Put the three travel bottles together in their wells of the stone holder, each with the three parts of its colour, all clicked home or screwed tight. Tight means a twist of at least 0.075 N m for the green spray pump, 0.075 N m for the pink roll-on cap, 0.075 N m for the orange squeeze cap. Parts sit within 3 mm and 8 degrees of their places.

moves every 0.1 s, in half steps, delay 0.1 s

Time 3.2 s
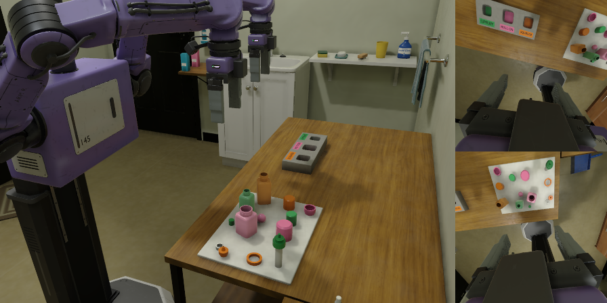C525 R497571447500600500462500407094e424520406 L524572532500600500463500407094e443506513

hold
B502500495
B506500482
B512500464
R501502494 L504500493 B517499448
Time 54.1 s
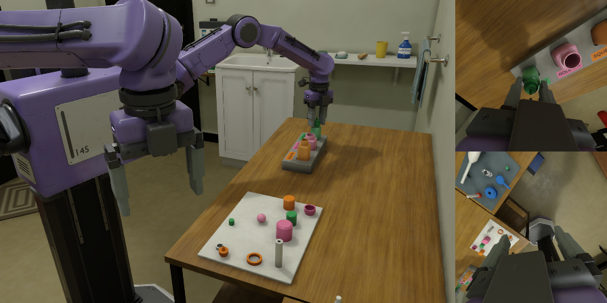C525 R474571359500600500411500455094e392522374 L579628570500600500411500454037e511537538

L500498500500356500500
L501498498500356500500
L500500500500356500500
L500500500500356500500
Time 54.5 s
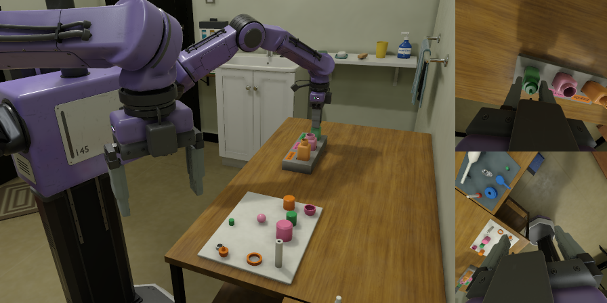C525 R474571358500600500411500455094e392522374 L580628570500600500474500403037e513538532

L500500500500356500500
L500500500500356500500
L500498500500356500500e513514470
L500500500500356500500
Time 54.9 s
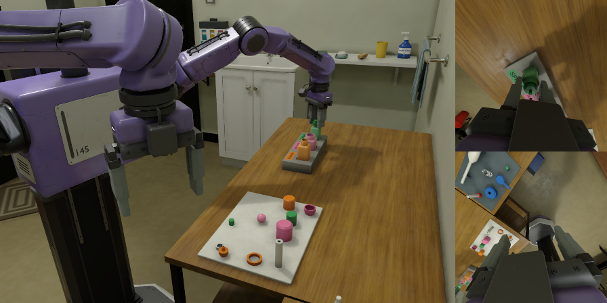C525 R474571358500600500411500455094e392522374 L580628569500600500553500415037e515540527

L500498500500356500500
L500500500500356500500
L500500500500356500500
L499500502500356500500
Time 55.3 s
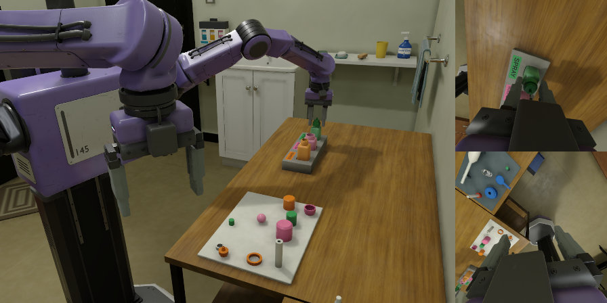C525 R474571358500600500411500455094e392522374 L580628569500600500598500481037e517542523

L500498500500360500500e506514478
L500498500500378500500
L500498500501404498500
L498500499500440500500
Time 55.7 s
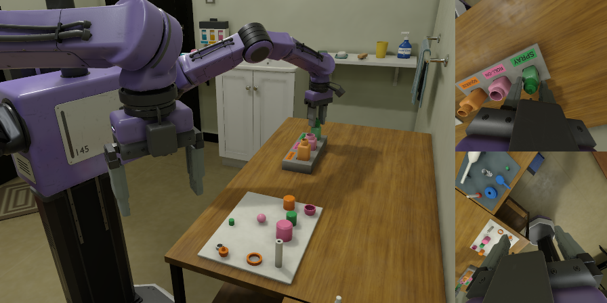C525 R474571358500600500411500455094e392522374 L580628570500600500578500562037e518544520

hold
hold
L500500500
hold
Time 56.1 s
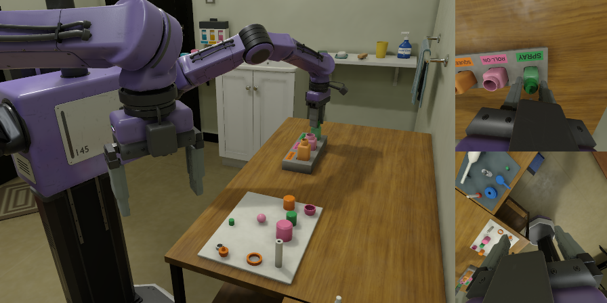C525 R474571359500600500411500455094e392522374 L579628570500600500565500576037e518545520

hold
L500500500500526500486
L500500500500558500500
L500500500500594500500
L500500500500620500500
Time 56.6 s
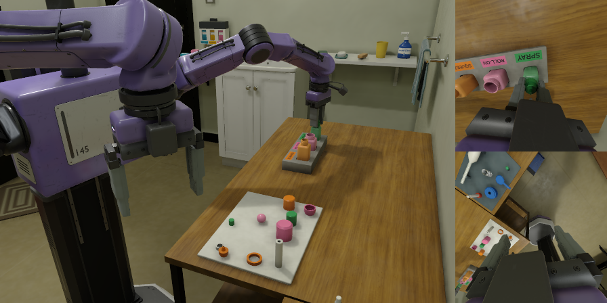C525 R474571358500600500411500455094e392522374 L580628569500600500574500568027e518544520

L500500500500636500500e495490513
L500500500500642500496
L500500500500644500500
L500500500500644500500
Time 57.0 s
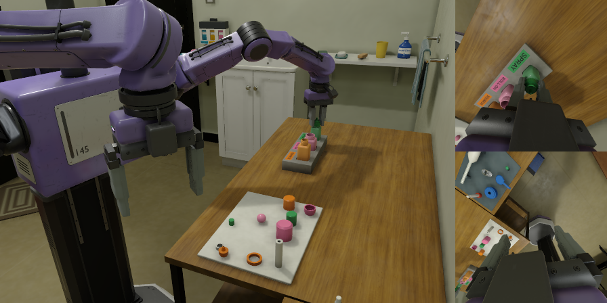C525 R474571358500600500411500455094e392522374 L580628569499600500600501503027e517543522

L500500500498644499500e491488518
L500500500498646499500
L500500500500646500500
L500500500500644500500
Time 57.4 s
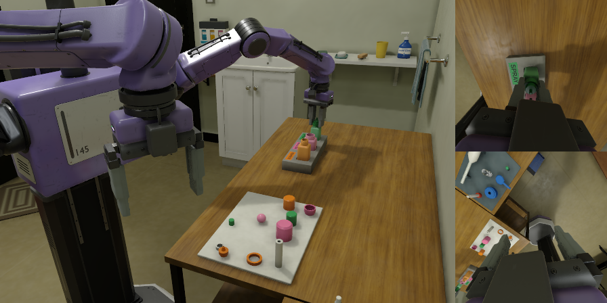C525 R474571359500600500411500455094e392522374 L579628570500600500562500422027e516540527

L500500500500644500500
L500500500500644500500
L500500500500646500500
L500500500500644500500
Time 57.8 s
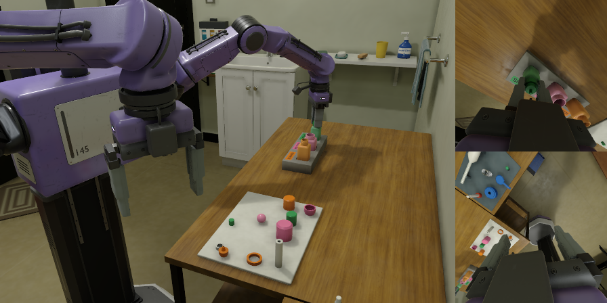C525 R474571358500600500411500455094e392522374 L580628570500600500495500400027e514539530

L500500500500644500500e487494530
L500500500500644500500
L500500500500644500500
L500500500500644500500
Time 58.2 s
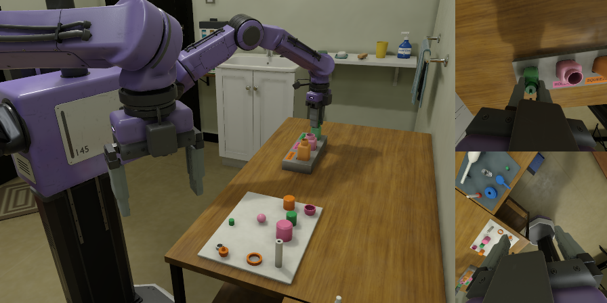C525 R474571358500600500411500455094e392522374 L580628570500600500423500436027e512538535

L500500500500644500500
L500500500500642500500
L500500500500622500500
L500500500500596500500
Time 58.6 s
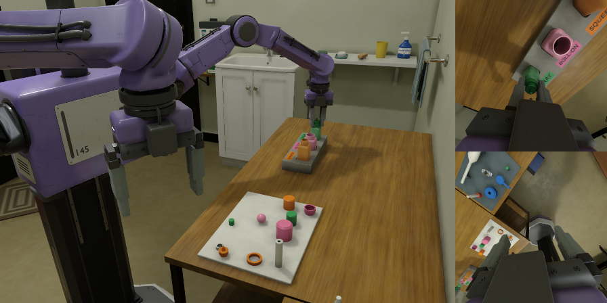C525 R474571358500600500411500455094e392522374 L580628570500600500401500512027e509537542

L500500500500560500500
L500500500500526500510
L500500500500482500500
L500500500500444500500
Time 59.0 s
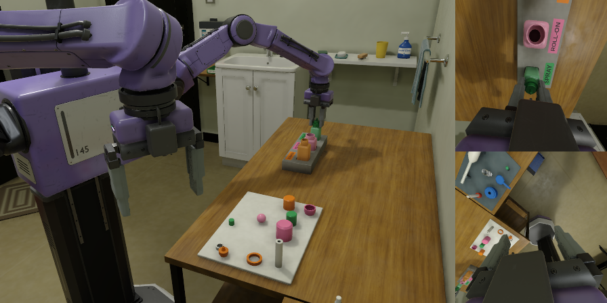C525 R474571358500600500411500455094e392522374 L580629570500600500415500553032e507538545

L500498500500406500500e514496469
L500498500500380500500
L500498500500366500500
L500500500500360500500
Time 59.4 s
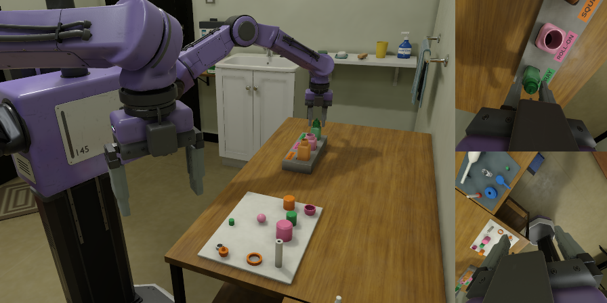C525 R474571359500600500411500455094e392522374 L580628570500600500401500512037e509538541

L500500500500356500500
L500500500500356500500
L500500500500356500500
L498500499500356500500
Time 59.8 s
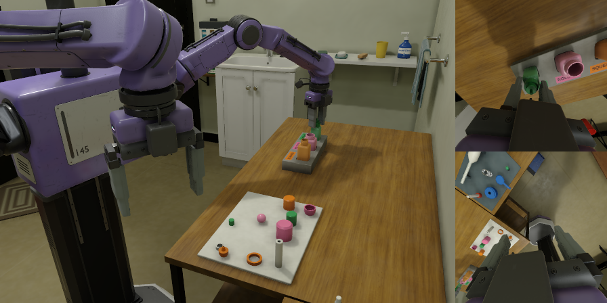C525 R474571359500600500411500455094e392522374 L580629570500600500423500437037e512538536

L498500499500356500500
L498498499500356500500e515510463
L500500500500356500500
L500500500500356500500
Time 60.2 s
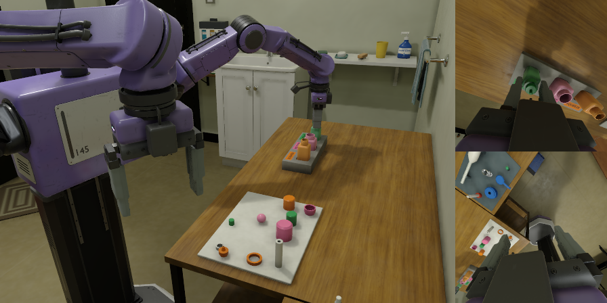C525 R474571358500600500411500455094e392522374 L579629570500600500494500400037e514539530

L501500498500356500500
L500498500500356500500
L500500500500356500500
L500500500500354500500
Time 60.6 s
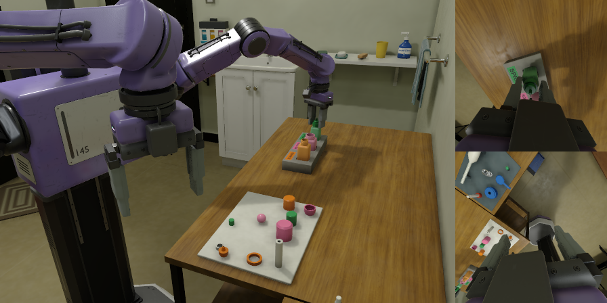C525 R474571358500600500411500455094e392522374 L580629569500600500569500427037e516541526

L500500500500354500500
L500500500500356500500e509514477
L499500502500356500500
L500498500500360500500
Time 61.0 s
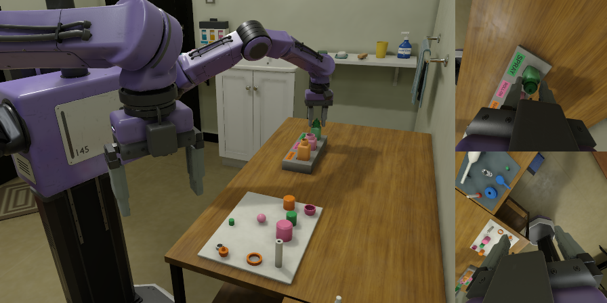C525 R474571358500600500411500455094e392522374 L580629569500600500600500502037e517543523

L500498500500378500500
L500500500500404500500
L500500500500440500500
L498500499500474500486
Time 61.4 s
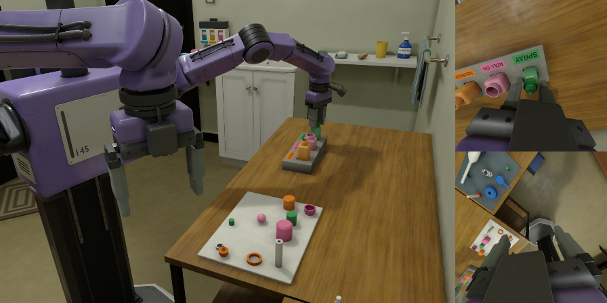C525 R474571358500600500411500455094e392522374 L580628570500600500574500567037e518544520

L498500499500516500500
L500500500500554500500e500500500
L500500500500592500500
L500500500500618500495
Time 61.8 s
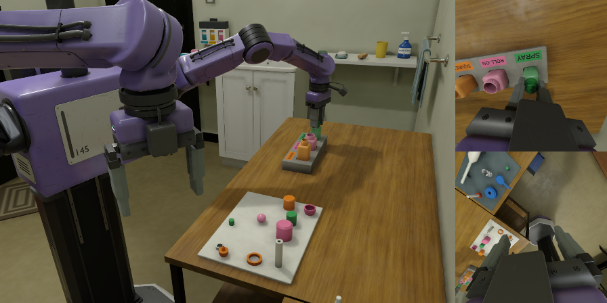C525 R474571358500600500411500455094e392522374 L580629569500600500578500563027e518544520

L500500500500634500500
L499500502500640500500
L499500502500642500500e494490515
L500500500500642500500
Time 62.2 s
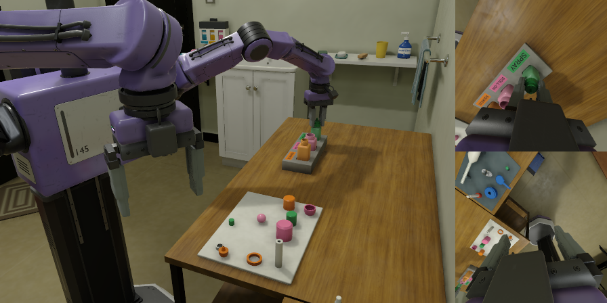C525 R474571358500600500411500455094e392522374 L580629569500600500600500504027e517543522

L500500500500642500500
L500500500500642500500
L500500500500644500500
L500500500500644500500
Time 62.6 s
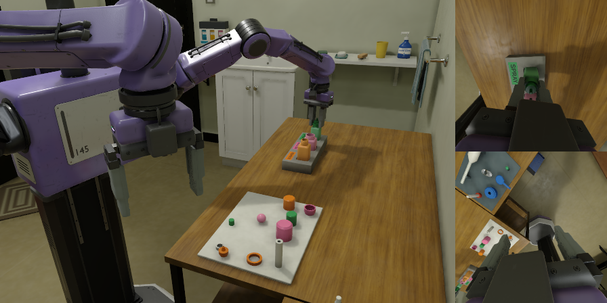C525 R474571358500600500411500455094e392522374 L580629569500600500564500423027e516541527

L500500500500642500500e489490522
L500500500500642500500
L500500500500642500500
L500500500500642500500
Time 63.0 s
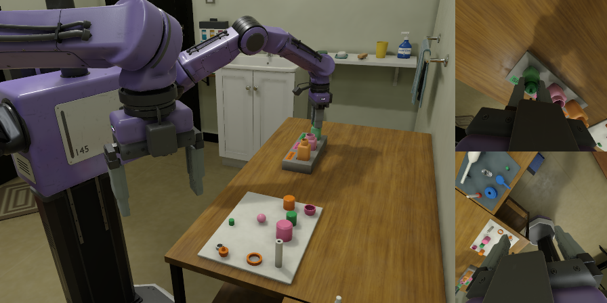C525 R474571358500600500411500455094e392522374 L580629569499600500488500401027e514539531

L500500500500642500500
L500500500500642500500
L500500500498642499500
L500500500498640499500e487496530
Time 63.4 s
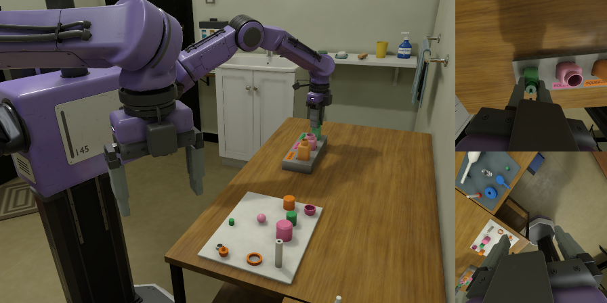C525 R474571358500600500411500455094e392522374 L579629569499600500427499432027e512538535

L500500500498620499500
L500500500501596498500
L500500500501560498500
hold
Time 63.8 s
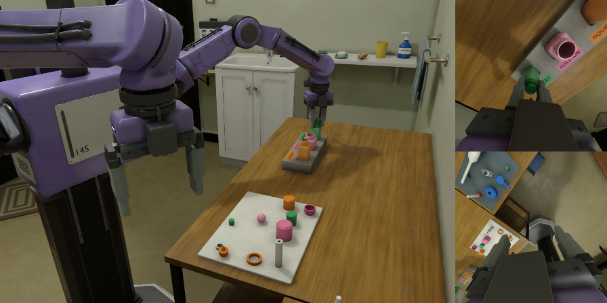C525 R474571359500600500411500455094e392521374 L580629570500600500400500496027e510538539

hold
hold
hold
L500500500500530500500
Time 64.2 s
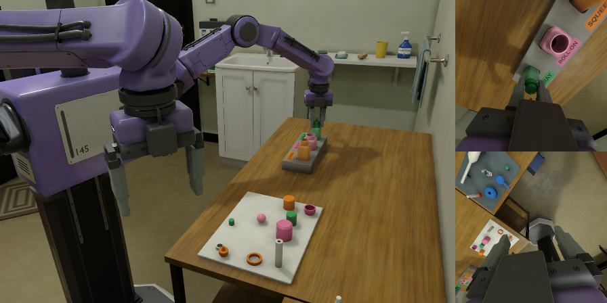C525 R474571358500600500411500455094e392521374 L579629570500600500400500508027e510537540

L500500500500558500500
L500500500500578500500
L500500500500576500500
L500500500500554500500
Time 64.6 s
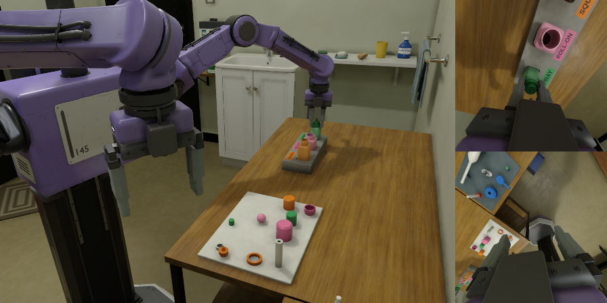C525 R474571358500600500411500455094e392521374 L579629569500600500405500532028e509537542

L500500500500530500500
hold
hold
hold
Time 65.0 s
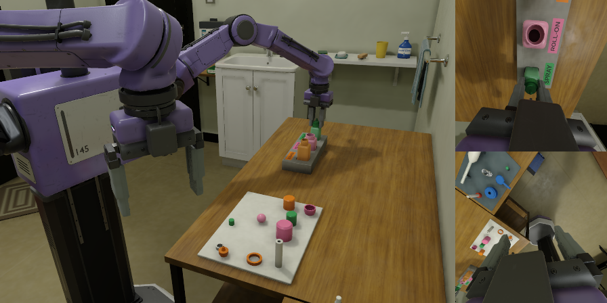C525 R474571358500600500411500455094e392521374 L580629570500600500415500553027e508538544

hold
L500500500500502500511
hold
hold
hold
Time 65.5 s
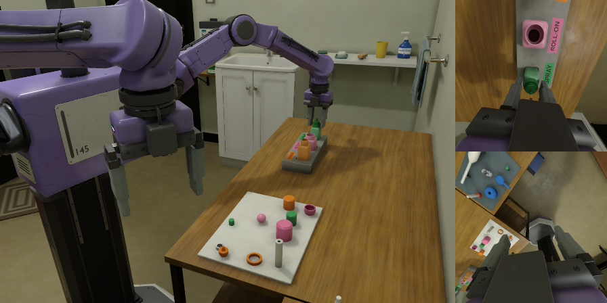C525 R474571358500600500411500455094e392521374 L580629570500600500415500553038e508538544

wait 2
L498486496500498500500
L491474488500496500500
L474462459500490500500e482446464
L453460427500480500500e474422438
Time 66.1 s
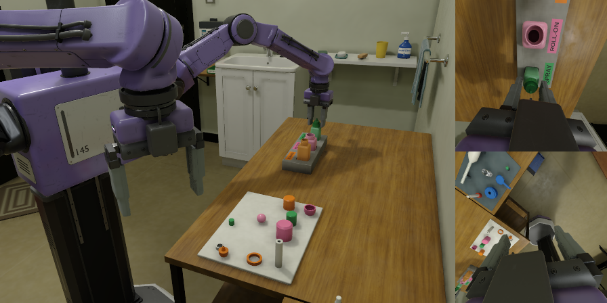C525 R474571359500600500411500455094e392521374 L579628569500600500415500553038e507536544

L431464398500472500500e461406416
L415470377500466500500
L407478367499462502500
L403484363499462502489
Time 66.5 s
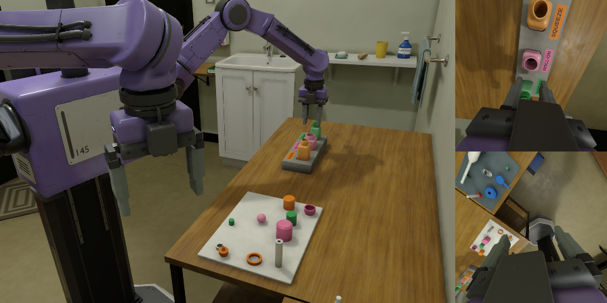C525 R474571358500600500411500455094e392522374 L570622555501600500409500541038e502523532

L404490361499460502500
L404494361499462502500
L403498358499462502500e436454401
L403500358499462502500e434464400
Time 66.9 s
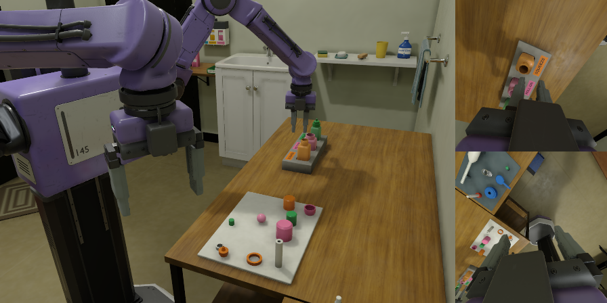C525 R474571359500600500411500455094e392522374 L555620532501600500402500520027e492511517

L402502360499460502500e430472402
L404506361499460502500e427480408
L404508361499460502500e424486413
L405510359499462502500e421494418
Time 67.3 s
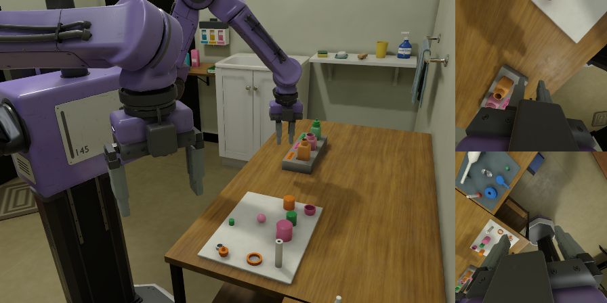C525 R474571358500600500411500455094e392522374 L539620509500600501400501498027e480505501

L405514359499462502500e419500421
L405518359497462501500e419506426
L404522361497462501500e431506445
L404526361499462502500e448502469
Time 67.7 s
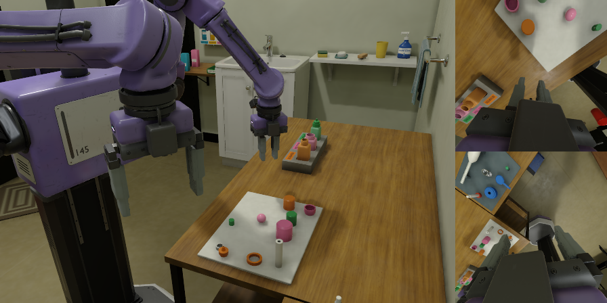C525 R474571358500600500411500455094e392522374 L524622486501600501403501477027e467505487

L404534364499462502500e473502486
L406540365499464502500e494506487
L413552373496466502500e512514477
L423560387496470502500e527522467
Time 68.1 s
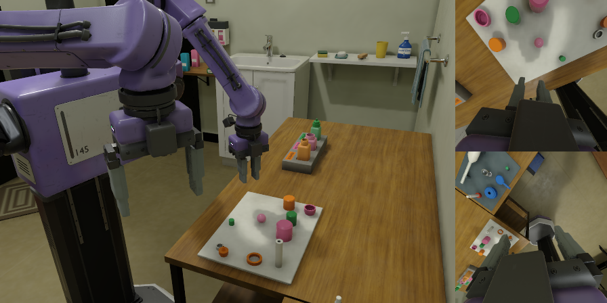C525 R474571359500600500411500455094e392522374 L507628462501600502411501454027e460506480

L445560416496478502500e537526469
L466554447497486501500e542522476
L483536474
hold
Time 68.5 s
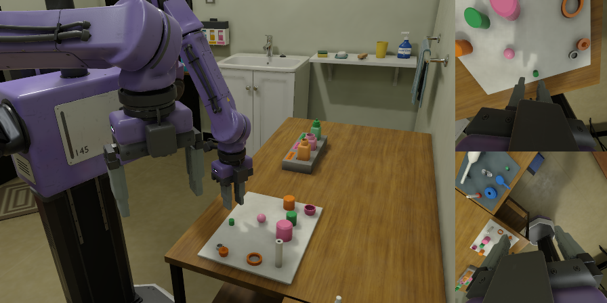C525 R474571358500600500411500455094e392522374 L499636450500600501417501444027e464510476

L496506495497500501500
hold
hold
hold
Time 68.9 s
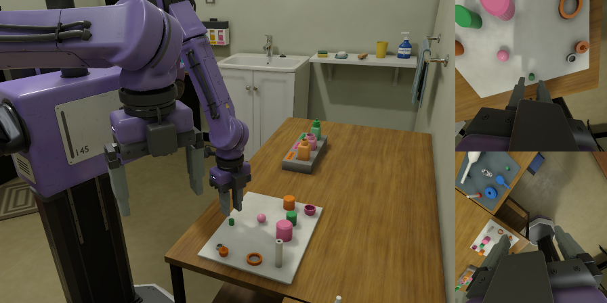C525 R474571358500600500411500455094e392522374 L498639448500600500418500443027e466511475

hold
L498512499
L498524499
L497538498
L498542499
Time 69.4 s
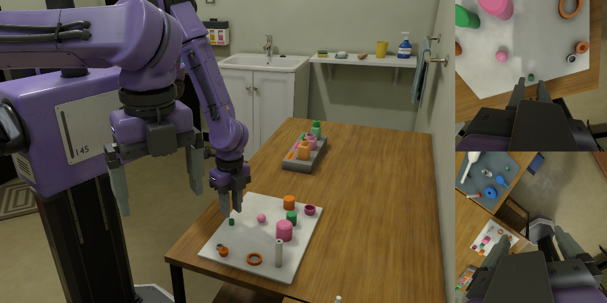C525 R474571359500600500411500455094e392522374 L497640448500600500418500443027e467511474

L500538500
L500528500
L500516500
L500508500
